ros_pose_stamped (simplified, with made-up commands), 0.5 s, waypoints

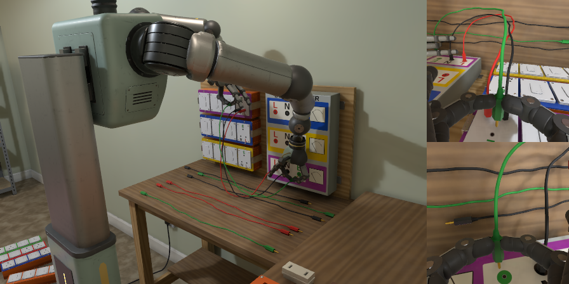R 635 -201 85, 7 18 -98, -3 98 18, 5, tips 0 -13 129, 23 85 142, 0 10 131, -23 93 137. L 628 89 354, 8 -17 -98, 4 99 -17, 5, tips 0 13 130, 23 -78 145, 0 -9 132, -23 -79 145. Base. Camera -456 -908 626, 67 69 -28, 70 -71 -6
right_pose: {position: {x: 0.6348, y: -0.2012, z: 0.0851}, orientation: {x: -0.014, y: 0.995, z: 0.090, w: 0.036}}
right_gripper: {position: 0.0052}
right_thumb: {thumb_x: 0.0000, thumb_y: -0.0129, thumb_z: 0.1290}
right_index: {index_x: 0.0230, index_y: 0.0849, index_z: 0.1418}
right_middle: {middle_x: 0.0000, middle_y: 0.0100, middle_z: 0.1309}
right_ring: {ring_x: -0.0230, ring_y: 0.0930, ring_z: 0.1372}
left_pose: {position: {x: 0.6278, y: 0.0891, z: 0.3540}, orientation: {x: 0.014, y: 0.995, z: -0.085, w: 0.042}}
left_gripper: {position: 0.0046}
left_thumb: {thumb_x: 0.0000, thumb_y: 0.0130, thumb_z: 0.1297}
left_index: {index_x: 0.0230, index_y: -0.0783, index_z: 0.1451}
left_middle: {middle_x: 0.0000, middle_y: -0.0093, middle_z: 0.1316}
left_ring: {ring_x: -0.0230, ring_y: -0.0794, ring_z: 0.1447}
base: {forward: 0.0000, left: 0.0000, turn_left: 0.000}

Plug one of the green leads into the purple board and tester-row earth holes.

right_pose: {position: {x: 0.6378, y: -0.1974, z: 0.0835}, orientation: {x: -0.013, y: 0.995, z: 0.089, w: 0.037}}
right_gripper: {position: 0.0000}
right_thumb: {thumb_x: 0.0000, thumb_y: 0.0061, thumb_z: 0.1150}
right_index: {index_x: 0.0230, index_y: 0.0822, index_z: 0.1431}
right_middle: {middle_x: 0.0000, middle_y: -0.0200, middle_z: 0.1049}
right_ring: {ring_x: -0.0230, ring_y: 0.0903, ring_z: 0.1384}
left_pose: {position: {x: 0.6341, y: 0.0830, z: 0.3506}, orientation: {x: 0.013, y: 0.995, z: -0.086, w: 0.044}}
left_gripper: {position: 0.0000}
left_thumb: {thumb_x: 0.0000, thumb_y: -0.0090, thumb_z: 0.1116}
left_index: {index_x: 0.0230, index_y: -0.0779, index_z: 0.1452}
left_middle: {middle_x: 0.0000, middle_y: 0.0245, middle_z: 0.0995}
left_ring: {ring_x: -0.0230, ring_y: -0.0795, ring_z: 0.1446}
base: {forward: 0.0001, left: 0.0000, turn_left: 0.000}
